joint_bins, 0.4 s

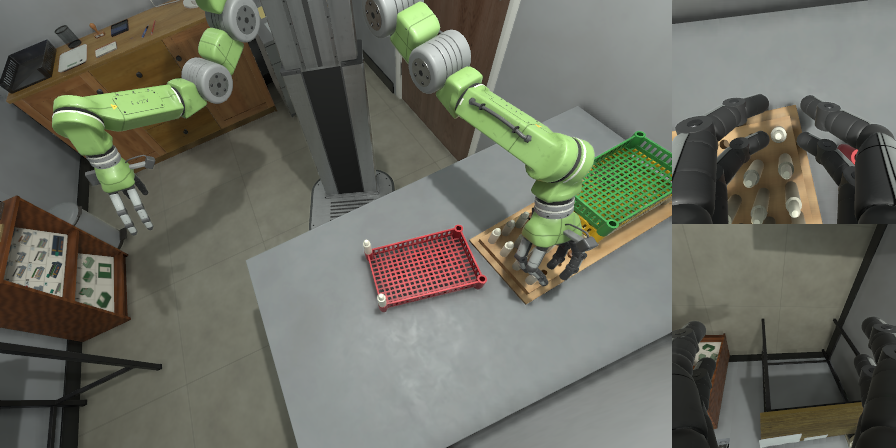R joints 34 -17 68 67 136 126 72, 469 -453 233, 25 -16 -96, 85 51 13, 126, tips 18 -74 147, 18 74 147, -18 74 147, -18 -74 147. L joints 32 19 38 33 30 -73 91, 645 508 127, 48 12 -87, 26 -97 1, 26, tips 18 21 147, 18 -21 147, -18 -21 147, -18 20 147. Torso joints 813. Base. Camera 882 189 807, -49 -17 -86, -2 98 -18

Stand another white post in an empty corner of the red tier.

128 128 128 128 128 128 128 255 128 128 128 128 128 128 128 128 128 128 128 128 129 131 124 126 128 132 124 53 128 128 128 128 128 128 128 128 128 128 128 128 128 128 128 128
